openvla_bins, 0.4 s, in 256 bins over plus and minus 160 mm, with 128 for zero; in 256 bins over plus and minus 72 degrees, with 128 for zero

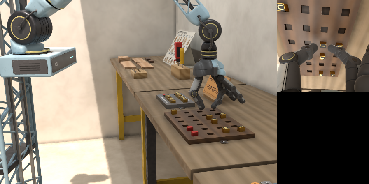R 265 46 1257, 3 97 24, 98 -7 18, 26, tips 0 -26 176, 30 120 161, 0 23 178, -30 124 157. Camera 402, -3 -97 -23

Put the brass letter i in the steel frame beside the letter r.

131 134 122 128 128 128 43 128 128 128 128 127 129 128 128 128 128 128 128
